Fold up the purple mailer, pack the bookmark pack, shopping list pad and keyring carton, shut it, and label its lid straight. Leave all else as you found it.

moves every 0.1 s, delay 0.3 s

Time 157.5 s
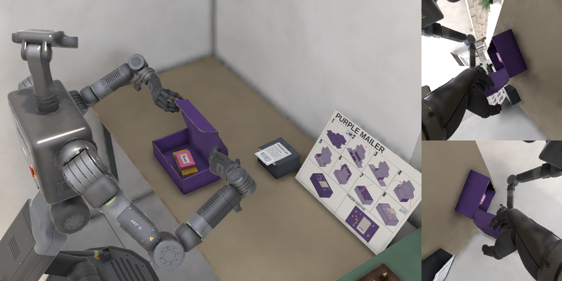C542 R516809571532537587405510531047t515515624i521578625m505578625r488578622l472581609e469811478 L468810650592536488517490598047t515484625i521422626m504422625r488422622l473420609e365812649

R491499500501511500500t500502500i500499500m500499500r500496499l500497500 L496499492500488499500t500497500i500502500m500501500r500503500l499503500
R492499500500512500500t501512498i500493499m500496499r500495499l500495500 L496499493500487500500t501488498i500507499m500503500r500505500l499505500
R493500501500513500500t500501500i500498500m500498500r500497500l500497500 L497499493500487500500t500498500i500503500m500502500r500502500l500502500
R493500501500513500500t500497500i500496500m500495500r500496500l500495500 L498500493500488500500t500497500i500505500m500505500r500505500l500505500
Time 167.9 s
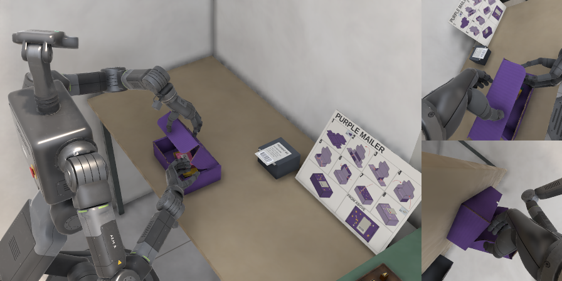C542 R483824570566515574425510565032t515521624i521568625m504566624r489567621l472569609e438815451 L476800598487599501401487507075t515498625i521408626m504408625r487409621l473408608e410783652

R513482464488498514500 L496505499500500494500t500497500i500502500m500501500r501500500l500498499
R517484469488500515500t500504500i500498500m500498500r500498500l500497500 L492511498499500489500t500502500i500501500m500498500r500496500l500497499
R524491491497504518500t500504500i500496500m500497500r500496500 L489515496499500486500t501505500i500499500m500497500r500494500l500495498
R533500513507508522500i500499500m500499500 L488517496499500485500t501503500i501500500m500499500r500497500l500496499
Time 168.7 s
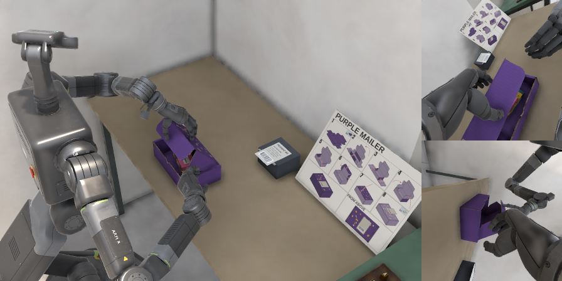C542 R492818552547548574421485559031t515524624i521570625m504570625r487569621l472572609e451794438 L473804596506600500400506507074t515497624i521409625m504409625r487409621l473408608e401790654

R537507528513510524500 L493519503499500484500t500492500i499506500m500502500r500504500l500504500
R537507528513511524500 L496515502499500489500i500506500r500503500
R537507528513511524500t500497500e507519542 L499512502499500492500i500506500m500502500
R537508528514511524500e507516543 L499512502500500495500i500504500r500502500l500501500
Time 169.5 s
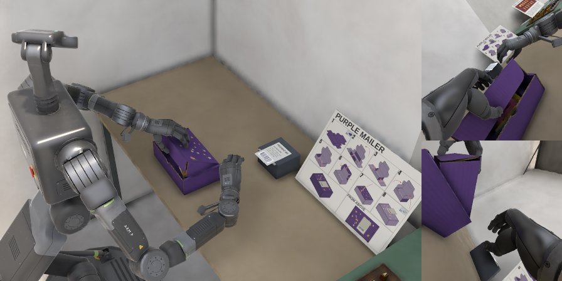C542 R524824577535546582477420555028t515525624i521568626m504568626r487569621l472572609e457818472 L469818596544590497411545506063t516491624i521413625m504413625r488417621l473415609e373805655

R522505517508508515500 L496506500501500520500t499499500i500501500m500499500r500499500
R509502506 L495507500502500521500t499501500i499499500m500497500r500497500l500497500
L494511499502500521500t499509500i499492501m500491500r500489500l500490498
L493514497502500519500t499510500i499491501m500491500r500489500l500490497
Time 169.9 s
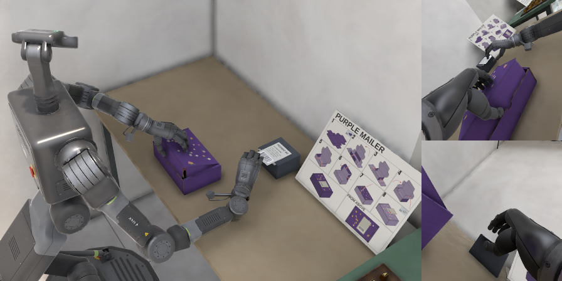C542 R538827588531542585513409541028t515525624i521568626m504568626r487569621l472572609e459821492 L467822595528596498404528506067t517493624i521410625m504411625r487415621l473414609e378804655

L495513498501500512500i500494500m500493500
L497508499i500501500m500496500
L498505500500500502500i501503500
L499503500m501498501
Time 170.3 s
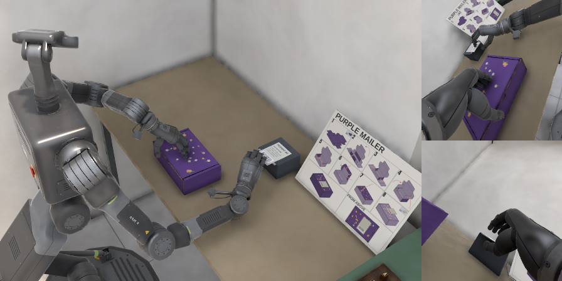C542 R539828588532542585515409539028t515525624i521568626m504568626r487569621l472572609e459821495 L464827595502600500400502506084t515501625i520401626m503402625r487405622l473404607e387801654

L499494500m501500502e506494502
L500483500
L500473499m501502501
L500471499m500503500
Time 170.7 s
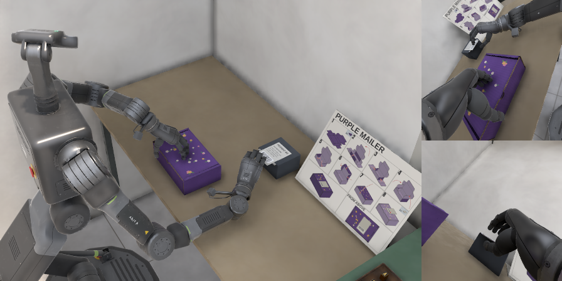C542 R538828588532542585515409540028t515525624i521568626m504568626r487569621l472572609e459821495 L464827595501600500400501506086t515502624i521404626m504400624r487404621l473403606e388801653

L499481500m500503499
hold
hold
hold
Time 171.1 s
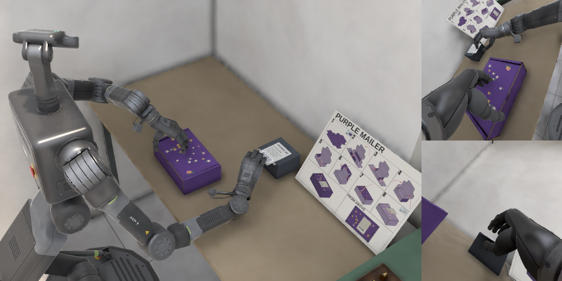C542 R539828588532542585515409540028t515525624i521568626m504568626r487569621l472572609e459821494 L464819595500600500400500506085t515502624i521404626m504402626r487404621l473403606e392797654

hold
L499499499
R500498499 L498498499
hold
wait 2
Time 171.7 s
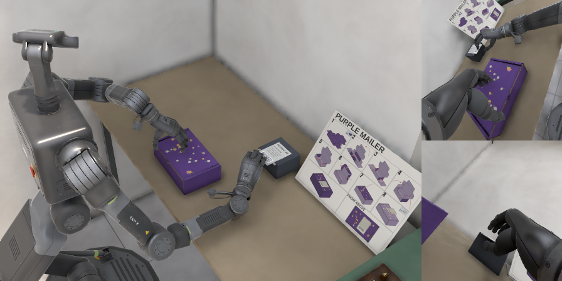C542 R539828588532542585515409540028t515525624i521568626m504568626r487569621l472572609e459821494 L464817595500600500400500506084t515502624i521404626m504404625r487404621l473403606e393796655

hold
Le498514490
Le495528479
Le494536470
Le495534467
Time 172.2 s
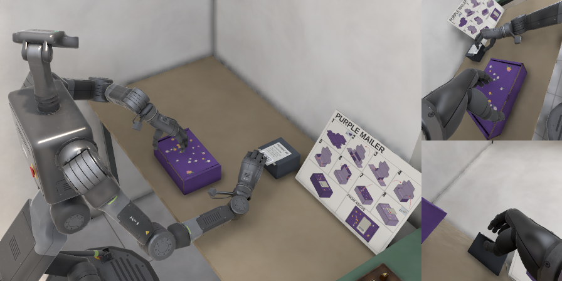C542 R539828588532542585515409540028t515525624i521568626m504568626r487569621l472572609e460821494 L464817595500600500400500506084t515502624i521404626m504404625r487404621l473403606e393796655

Le496533464
Le496530461
Le497526461
Le498517473
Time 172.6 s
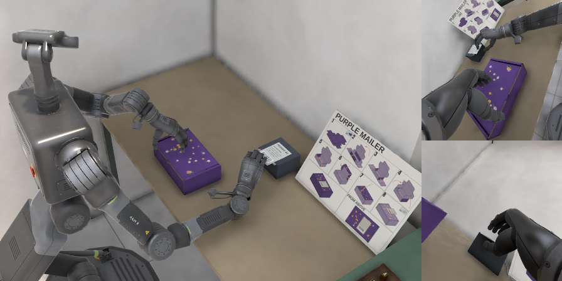C542 R539828588532542585515409540028t515525624i521568626m504568626r487569621l472572609e460821494 L464817595500600500400500507084t515502624i521404626m504404625r487404621l473403606e391808644

hold
hold
R500499501t500501500i500499500m500499500l500499500
R506500506t500502500i500498500r500498500l500497500
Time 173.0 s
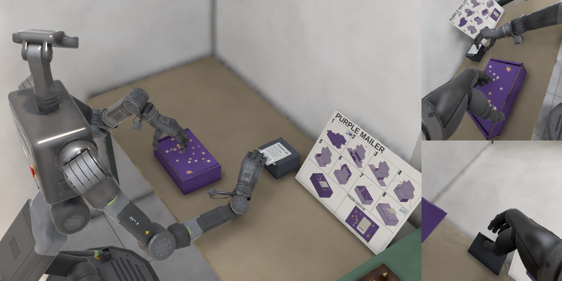C542 R539828588532542585515409540028t515525624i521568626m504568626r487569621l472572609e460821494 L463817595500600500400500506084t515502624i521404626m504404625r487404621l473403606e390819630

R514500510t501507499i500496499m500498499e514492515
R519501513t500502500i500498500r500498500e518488520
R518501513m500499500e517488520
R511501509i500501500
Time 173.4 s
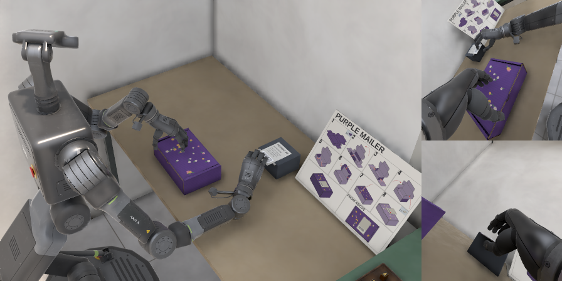C542 R540828589532542585515409540027t515526624i521567626m504568626r487568621l472570609e460821496 L463817595500600500400500506084t515502624i521404626m504404625r487404621l473403606e390819630

hold
hold
Rt500502500i500498500m500497500r500498500l500497500
Rt500505500i500496500m500495500r500495500l500495500
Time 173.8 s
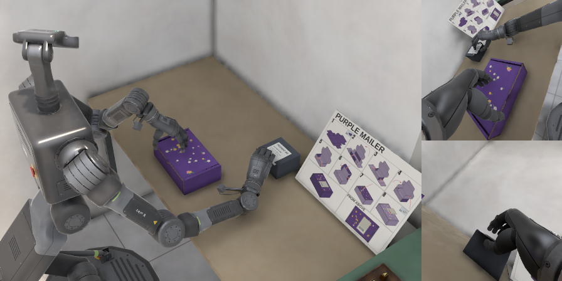C542 R547829594532542585515409539023t515528624i521565625m504566625r487567621l472569609e466817503 L464817595500600500400500506084t515502624i521404626m504404625r487404621l473403606e390819630

Ri500496500m500495500l500494500
Rt500504500i500496500m500495500r500495500l501494500
Rt500504500i500496500m500495500r500495500l501494500
Rt500504500i500496500m500495500r500495500l500494500
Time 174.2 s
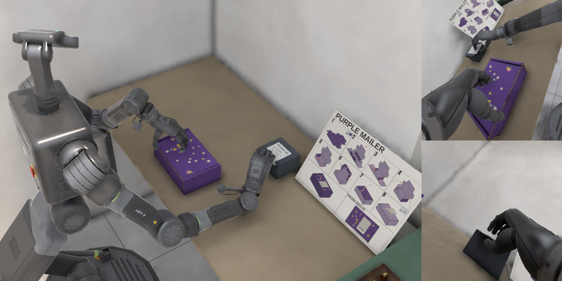C542 R547829594532542585515409540017t515531624i521563625m504563625r487563621l472565609e466817503 L463817595500600500400500506084t515502624i521404626m504404625r487404621l473403606e390819630

Rt500504500i500495500m500495500r500495500l500495500
Rt500504500i500495500m500495500r500495500l500495500
Rt500504500i500495500m500495500r500495500
Rt500505500i500495500r500496500
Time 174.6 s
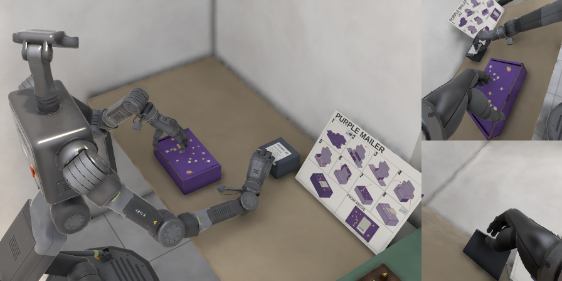C542 R547829594532542585515409540008t515535624i521559625m504557625r487558621l473558609e467817503 L464817595500600500400500506084t515502624i521404626m504404625r487404621l473403606e390819630

Rt500503499i500499499m500499499r500495500l500497500
Rt500507497i499498498m500498498
Rt501511496i499496498m500497498r500498499
Rt501511496m500496498r501497499
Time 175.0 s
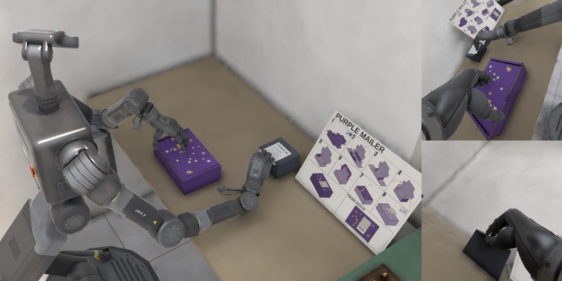C542 R547828593532542585515409540000t515538625i521553626m504553626r487551622l472553609e466817503 L464817595500600500400500506084t515502624i521404626m504404625r487404621l473403606e390819630

Ri500495498l500499500
Ri500494498m500495498
hold
hold
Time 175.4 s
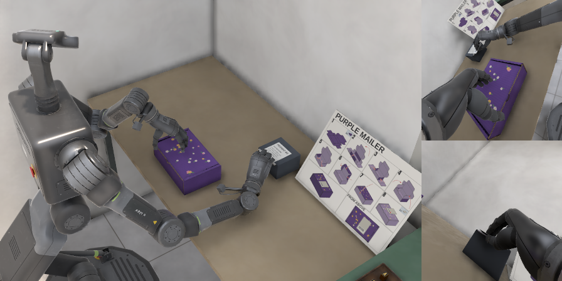C542 R547828594533542585515409540000t515540624i521554625m504553625r487550622l472551609e467817503 L463817595500600500400500506084t515502624i521404626m504404625r487404621l473403606e390819630

R489492493
R479483487
R474470483
R478459486
R482454490e503492464
